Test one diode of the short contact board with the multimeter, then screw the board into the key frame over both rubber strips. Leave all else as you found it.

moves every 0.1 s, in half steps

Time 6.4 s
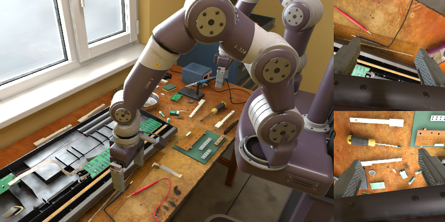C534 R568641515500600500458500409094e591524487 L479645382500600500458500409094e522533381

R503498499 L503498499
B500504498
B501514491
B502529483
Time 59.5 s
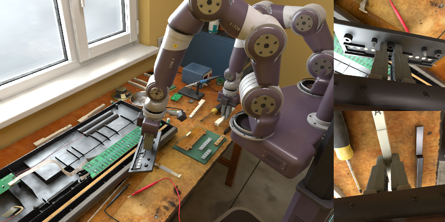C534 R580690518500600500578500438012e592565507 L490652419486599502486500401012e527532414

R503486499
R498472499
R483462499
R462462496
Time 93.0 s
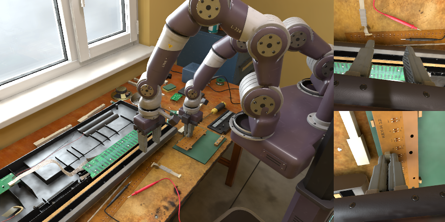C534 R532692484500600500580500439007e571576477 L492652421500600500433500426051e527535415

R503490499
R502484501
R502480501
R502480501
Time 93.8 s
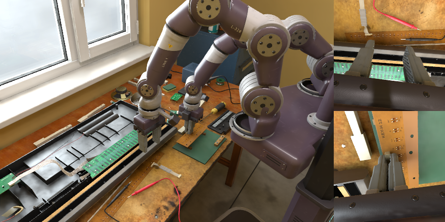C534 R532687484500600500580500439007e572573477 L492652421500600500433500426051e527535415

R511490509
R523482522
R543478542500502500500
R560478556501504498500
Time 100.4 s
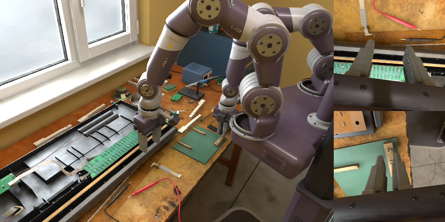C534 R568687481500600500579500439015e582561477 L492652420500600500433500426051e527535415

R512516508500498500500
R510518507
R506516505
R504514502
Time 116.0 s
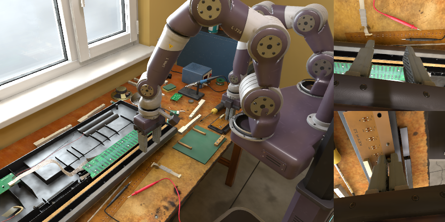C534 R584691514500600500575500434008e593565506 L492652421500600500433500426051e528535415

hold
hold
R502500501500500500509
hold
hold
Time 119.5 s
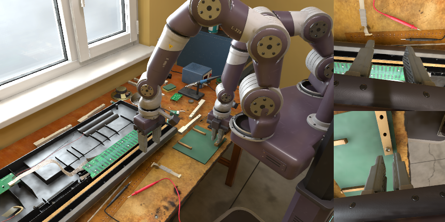C534 R560686469500600500580500440016e579562468 L492652420500600500433500426051e528535415

R508514510500504500500
R508516510
R507516508500502500497
R505514503500500500497
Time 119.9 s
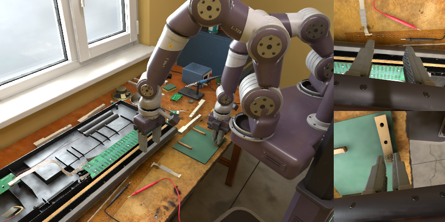C534 R562690471500600500579500439013e578565470 L492652421500600500433500426051e528535415

R504512502
R502510501
R502506501
R503502499
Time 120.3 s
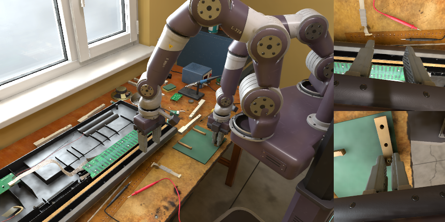C534 R561692471500600500579500439013e578567470 L492652421500600500433500426051e528535415

R503500499
R503500499502500501497
hold
R503500499500500500497
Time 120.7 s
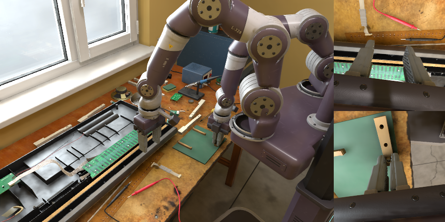C534 R562692471500600501579500439008e578567470 L492652420500600500433500426051e528535415

hold
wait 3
R502498501
R502494501
R502488501
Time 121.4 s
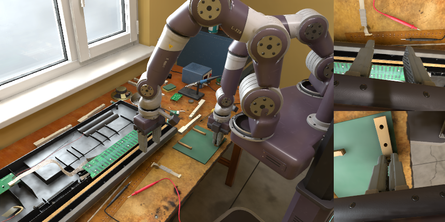C534 R562692471500600500579500439008e578566470 L492652421500600500433500426051e528535415

R503484499
R503480499
R503480499
R502482501
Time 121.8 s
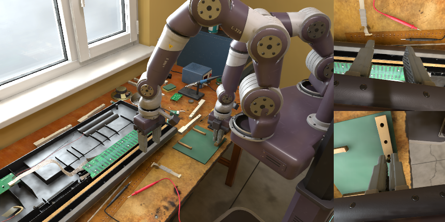C534 R562688471500600500579500439008e579563470 L492652421500600500433500426051e528535415

R502488501
hold
hold
R509492513
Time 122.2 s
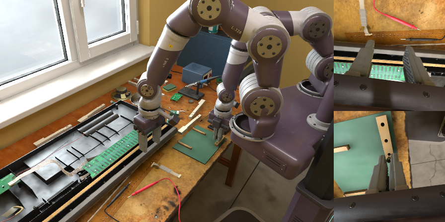C534 R562687471500600500579500439008e579562470 L492652421500600500433500426051e528535415

R520486529
R532484550500502500500
R542486568500504500500
R548490577500504500500
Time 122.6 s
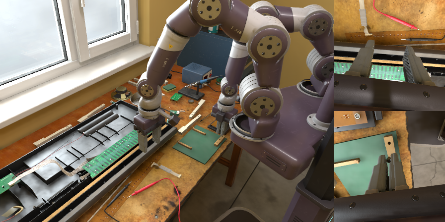C534 R567684481500600500578500438008e583559478 L492652420500600500433500426051e528535415

R552494583500504500500
R556498589
R558498595500504500500
R557498597500504500500
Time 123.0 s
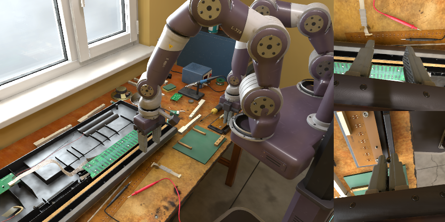C534 R578683499500600500577500436008e589557494 L492652421500600500433500426051e528535415

R557500597500504500500
R553502590
R547504581502502501500
R538508566502502501500
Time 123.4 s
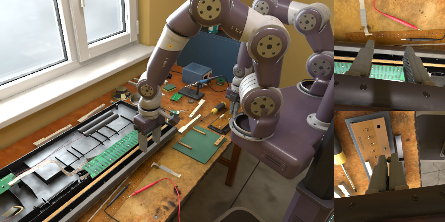C534 R589684518500600500576500435008e597558509 L492652421500600500433500426051e528535415

R529512551
R518514533500502500500
R510512518
R503510508
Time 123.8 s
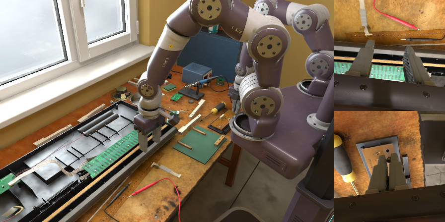C534 R593687525500600500575500434008e601561515 L492652421500600500433500426051e528535415

R504506502
R503504499
hold
hold
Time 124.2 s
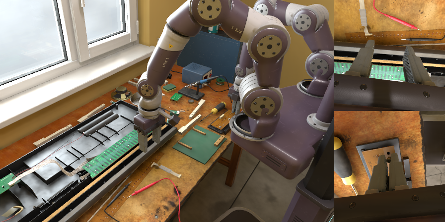C534 R594688525500600500575500434008e601562516 L492652421500600500433500426051e528535415

hold
R505500504
R508502506
R506502505
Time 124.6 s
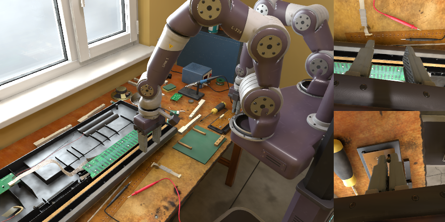C534 R594689526500600500575500434008e601562517 L492652421500600500433500426051e528535415

R504504502
R502506501
R503506499
R502504501
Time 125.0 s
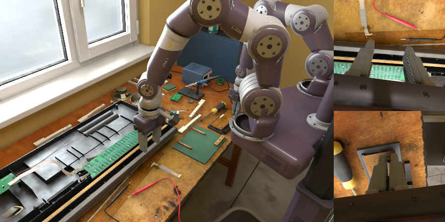C534 R594690527500600500575500434008e601564517 L492652421500600500433500426051e528535415

R504502502e507506494 Le498500499
R502500501
R500500500
R499500497
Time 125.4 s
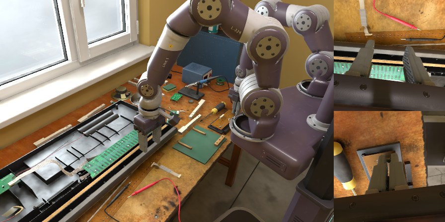C534 R594690527500600500575500434008e602564516 L492652421500600500433500426051e528535415

R499502497
R502502496
R504502495
hold
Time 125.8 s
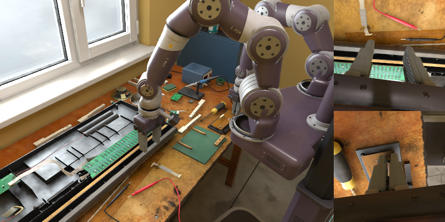C534 R594691526500600500575500434008e602564516 L492652421500600500433500426051e527535415

R504500500
R502500501
R500502500
hold
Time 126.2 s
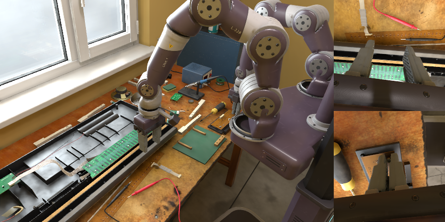C534 R595691526500600500575500434008e602565517 L492652421500600500433500426051e528535415

hold
R502500501500500500509 L510500511500504500500
R502498501 L519502526500512500500
R502492501 L537506550500522500500
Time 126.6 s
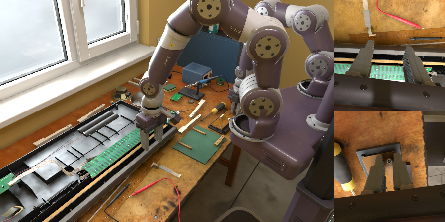C534 R594691527500600500575500434017e602565517 L494652424500600500429500430051e528535416

R503480499 L552510570500532500500
R504460502 L557510581502538501500
R505438504 L560510585503540499500
R506414507 L561512587503540499500
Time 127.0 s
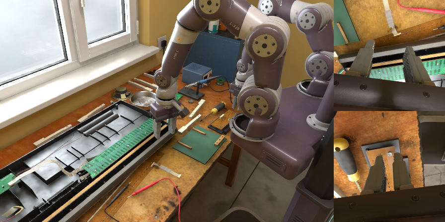C534 R595681527500600500575500434017e604558514 L506655442499600500413499451051e532535426

R507398510 L564512591501542498500
R508390512 L562512590503540499500
R509392515500498500540 L559512587503540499500
R511404518498490499540 L557512586503540499500
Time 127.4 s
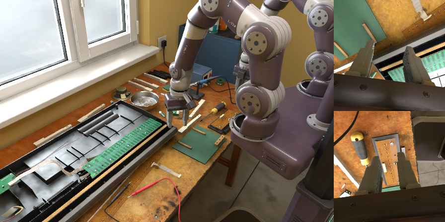C534 R596659530499600501576501435044e613540506 L518658460499600499402499478051e538538438

R513420524498480499536 L557512586503538499500
R515440529498474499500 L560512589503540499500
R517454530498468499500 L561512592503542499500
R517460534500464500500 L561512592503542499500
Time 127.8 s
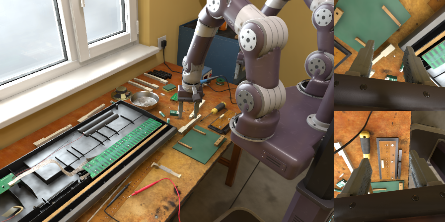C534 R599647536500600500587500451065e620533502 L530661479499600499400499507051e545541450

R518458537500462500500 L561512587501540498500
R519458535500462500500 L560512589501540498500
R519458535501460498500 L561514592503542497500
R519458535501460498500 L560514589503542497500
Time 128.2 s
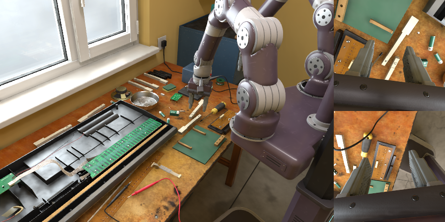C534 R603638544500600500598500478065e624530502 L542664498499600500407500536051e552547461

R519456535500462500500 L557512586501540498500
R515460533500466500500 L556512585503538499500
R515464529500468500500 L557512586503538499500
R512472521500474500500 L556518583503536499500
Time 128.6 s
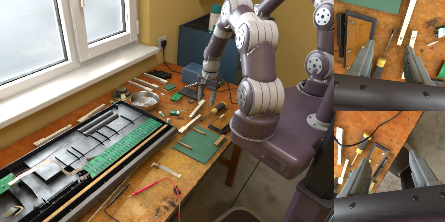C534 R607631551499600500600501503065e627528502 L554667516499600499420500560051e559555470

R509480515500484500500 L553524577503532499500
R504490506501492498500 L542534561501522498500
L534542546501512498500
L528548535
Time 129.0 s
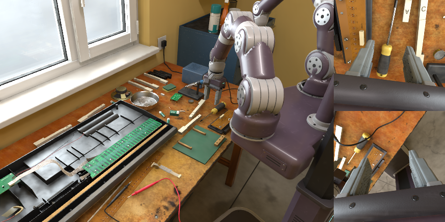C534 R608629553500600500600500508065e628528502 L563674528500600499429501570051e565567478

L524548529
L518538519
L510524511
hold
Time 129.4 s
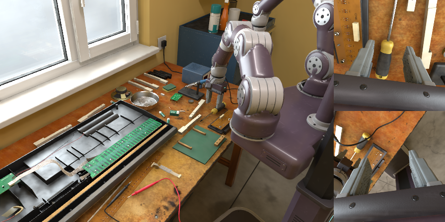C534 R608629553500600500600500508065e628528502 L566681532500600499429501570051e567576482

L500502500
hold
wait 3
R497498497 L497498497
R496498494
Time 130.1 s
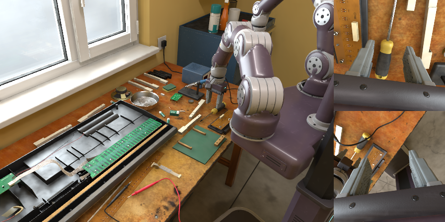C534 R608629553500600500600500508065e628528502 L566682532500600500429500570051e567576482

hold
hold
hold
L503504499502500501494
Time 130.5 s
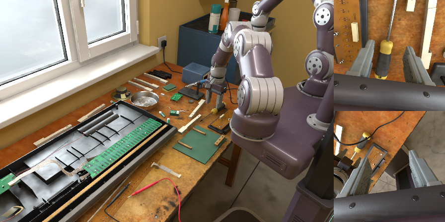C534 R607629553500600500600500508065e628528502 L566682532500600500429500570051e567576482

L507512503
L512526508
L515534511
L512536508
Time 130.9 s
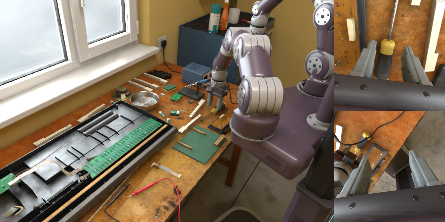C534 R607629553500600500600500508065e628528502 L568688534500600500429500570045e568582483

L505534503
L501530498
L501524498
L501516498
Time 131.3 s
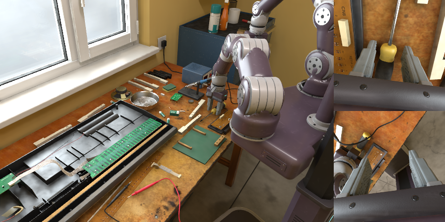C534 R607629553500600500600500508065e628528502 L569694534500600500429500570045e569588484

L501508498
L499502497
hold
hold
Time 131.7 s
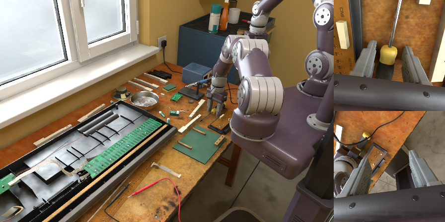C534 R607629553500600500600500508065e628528502 L569695534500600500429500570045e569589484

L501498498500498500460
L501498498500498500460
L501498498500500500464
L498498499
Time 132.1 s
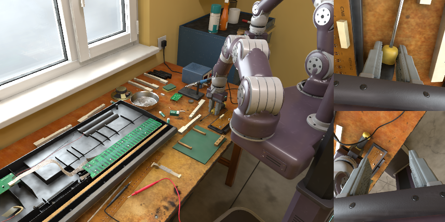C534 R607629553500600500600500508065e628528502 L569695534500600500429500570027e569589484

L498496499
L499492497
L499486497
L501476498
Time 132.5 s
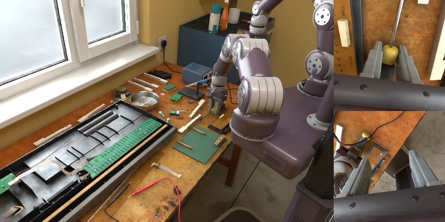C534 R607629553500600500600500508065e628528502 L569693535500600500429500570027e569588484

L501470498
L502472496
L499480497
hold
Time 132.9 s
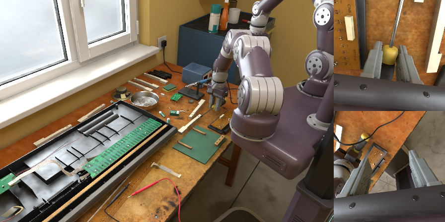C534 R607629553500600500600500508065e628528502 L569688535500600500429500570027e569584484

L499496497
hold
hold
L491492485503496499500
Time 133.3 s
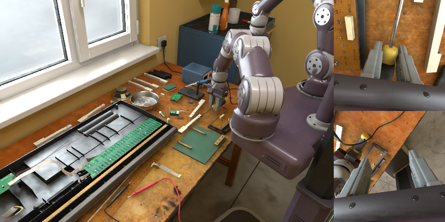C534 R607629553500600500600500508065e628528502 L569688534500600500428500570027e569584484

L480484471507492499500
L468474459512488499500
L463468450515482500500
L461464451520478500500
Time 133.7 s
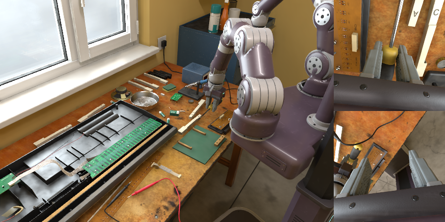C534 R607629553500600500600500508065e628528502 L562683526500599510421493561027e565573479

L465462457524478500500
L471462467527480499500
L480466477527480499500
Re499498502 L484466486529482500500e495474458
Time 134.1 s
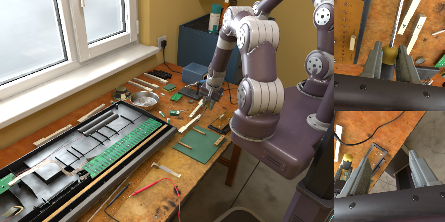C534 R607629553500600500600500508065e628528502 L557676520497596529413483547027e562561471

L488466492531482499500e496478461
L493466497532482497500e498480471
L495468502533484495500e498486479
L497470505533486495500e500492480
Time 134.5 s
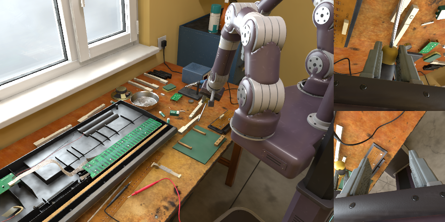C534 R607629553500600500600500508065e627527503 L555670520494586551408476531027e562557464

R499498497 L501470507531488494500e503496484
R494496495 L504470511534488494500e502500490
R485496489 L506472511536488493500
R467498481 L506474511535490492500
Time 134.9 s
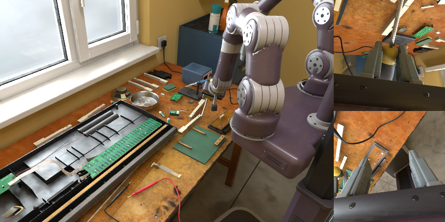C534 R605629551500600500600500508065e627527502 L556664523493572569405475516027e562557462

R455498473 L506474511533492491500
R448498470 L506476511535492492500
R446498469 L506478511535490490500
R448498470 L508478512536492488500
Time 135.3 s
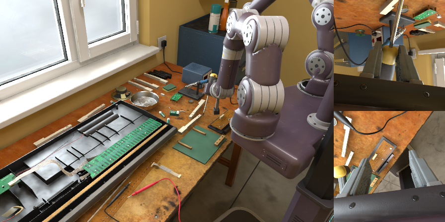C534 R594629546500600500600499508065e622527500 L557659526492553584402479504027e563561461

R448498470 L508480512536494488500
R448498470 L505482509536494488500
R448498470 L504484506534494489500
R447498467 L504482506534496487500
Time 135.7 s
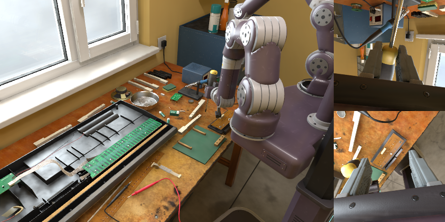C534 R583629540501600500600499508065e617528498 L558656528492532594401487496027e564569463

R444498468 L505484504534498487500
R444498468 L502488501534498487500
R446498469 L502488501530498487500
R448498470 L501490498524498491500
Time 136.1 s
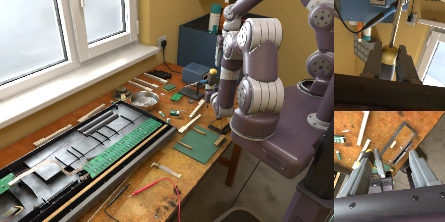C534 R571629534501600500600499508065e612529496 L558653529492510599400498492027e564579464

R448498470 L501492498516498494500
R448498470 L502496496508500497500
R450498470 L501498498503500499500
R463498476 L501498498
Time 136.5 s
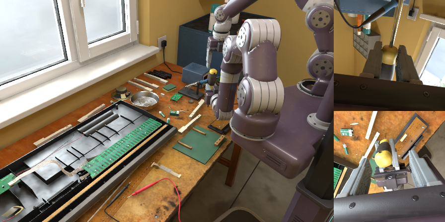C534 R561629528501600500600499508065e606531494 L558653529492505600400500492027e564582464

R478500486
R490498493
hold
hold
hold
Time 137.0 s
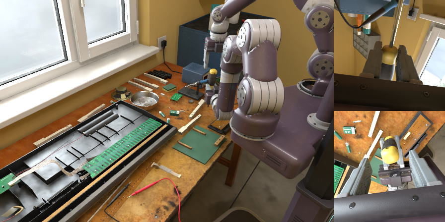C534 R559629527500600500600500508065e605531493 L558653529492505600400500492027e564582464

hold
hold
hold
R503498499
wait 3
R501506498
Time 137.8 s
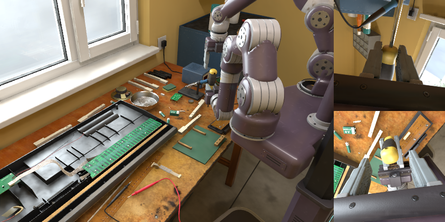C534 R559629527500600500600500508065e605531493 L558653529492505600400500492027e564582464

R501516498
R502528501
R502536501500500500485
R502540501
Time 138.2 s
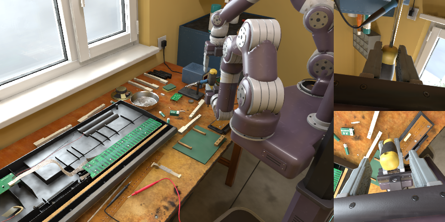C534 R559634527500600500600500508057e603534495 L558653529492505600400500492027e564582464

R501540498
R501536498
R501534498
R501528498502500501500
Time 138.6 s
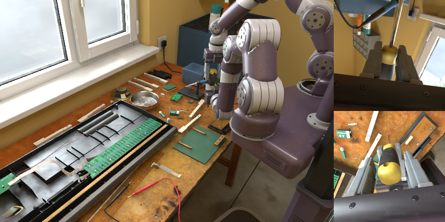C534 R559643527500600500600500508050e600538497 L558653529492505600400500492027e564582464

R501520498
R502512496
R501508498
hold
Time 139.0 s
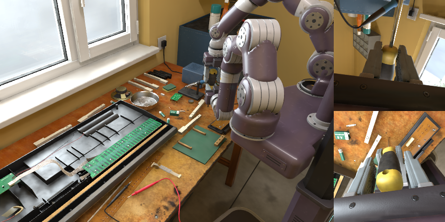C534 R559646527500600500600500508050e598539498 L558653529492505600400500492027e564582464

hold
R501498498500500500460
R501498498500500500460
R501498498500500500467
